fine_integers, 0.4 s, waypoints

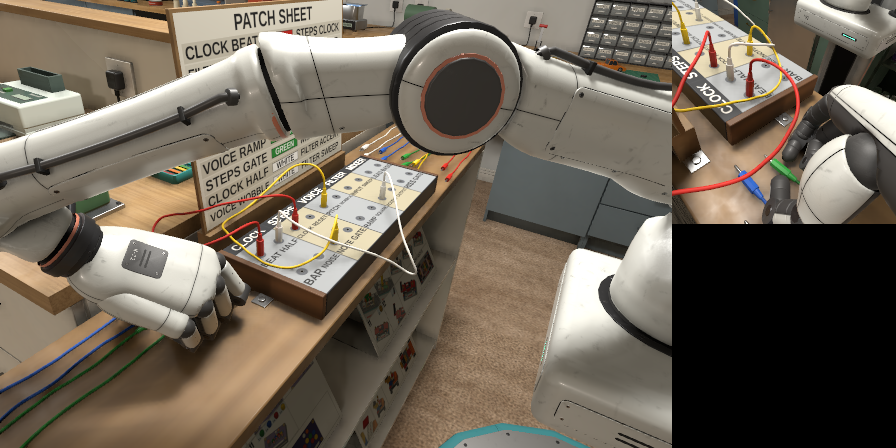R 606 257 -2, 20 -37 -91, -89 -46 -1, 9, tips 25 45 155, 25 88 156, 9 62 105, -14 57 94, -30 55 84. Base. Camera 234 579 421, 40 -76 -51, -87 -50 6
60611,25703,-207,24531,-14931,5435,878,2498,4490,15452,2504,8828,15620,906,6167,10541,-1383,5719,9363,-3006,5542,8443,0,0,0

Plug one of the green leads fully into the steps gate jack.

60598,25705,-301,24527,-14932,5429,192,2398,4990,15452,2604,8299,15622,879,6109,10461,-1387,5711,9354,-3062,5564,8421,0,1,1
